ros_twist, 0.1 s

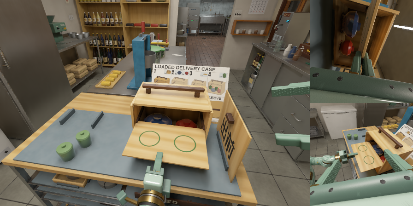R 419 -185 1203, 35 85 -40, 93 -27 25, 110. L 479 45 949, 100 -3 0, 0 0 100, 6. Base. Head 9 33. Camera 163 13 1370, 83 13 -55, 15 -99 0

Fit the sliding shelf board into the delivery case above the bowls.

right_twist: {linear: {x: 0.000, y: 0.000, z: 0.000}, angular: {x: 0.00, y: 0.00, z: 0.00}}
right_gripper: {position: 0.110}
left_twist: {linear: {x: 0.063, y: -0.012, z: -0.001}, angular: {x: -0.06, y: -0.06, z: 0.09}}
left_gripper: {position: 0.000}
cmd_vel: {linear: {x: 0.000, y: 0.000}, angular: {z: 0.00}}
head: {pan: 0.00, tilt: 0.00}
